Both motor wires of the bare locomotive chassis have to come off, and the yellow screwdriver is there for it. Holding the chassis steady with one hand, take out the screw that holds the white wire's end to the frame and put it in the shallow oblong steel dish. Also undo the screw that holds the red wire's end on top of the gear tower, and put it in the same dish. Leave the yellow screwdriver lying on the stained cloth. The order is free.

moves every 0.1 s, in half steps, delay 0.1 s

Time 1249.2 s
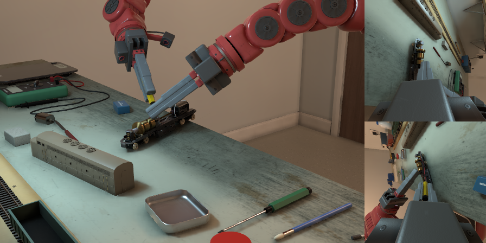C519 R484562458526555420482584552010e504492508 L484565440418556488442422523000e590522449

R505490491
hold
R503488490
R505490491
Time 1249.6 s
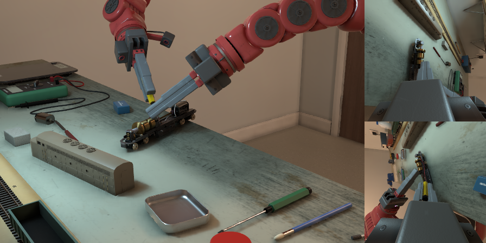C519 R484561458526555421482584552010e504492507 L484565440418556488442422523000e590522449

R505492491
hold
hold
hold
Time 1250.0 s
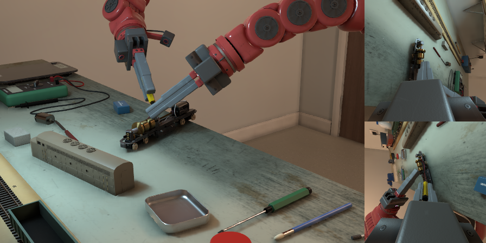C519 R484561458526555421482584552010e504491507 L484565439418556488442422523000e590522449

hold
hold
hold
hold
hold
